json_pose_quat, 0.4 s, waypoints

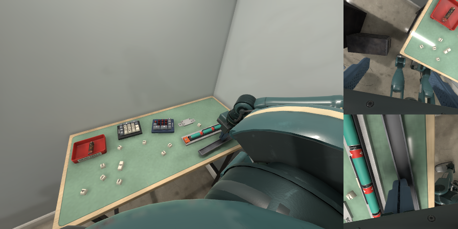R 236 -481 836, 15 -3 -99, -97 17 -15, 1. L 419 198 1115, 0 0 -100, 0 -100 0, 110. Base. Head -39 41. Camera 94 -53 1309, 58 -48 -66, -64 -77 0
{"right": {"position": [0.236, -0.481, 0.836], "rotation": [0.047, -0.641, 0.764, -0.059], "gripper": 0.001}, "left": {"position": [0.419, 0.198, 1.115], "rotation": [0.000, 1.000, 0.000, 0.000], "gripper": 0.110}, "base": [0.000, 0.000, 0.000], "head": [-0.689, 0.718]}

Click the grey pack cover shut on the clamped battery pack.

{"right": {"position": [0.231, -0.477, 0.848], "rotation": [0.134, -0.680, 0.707, -0.144], "gripper": 0.000}}
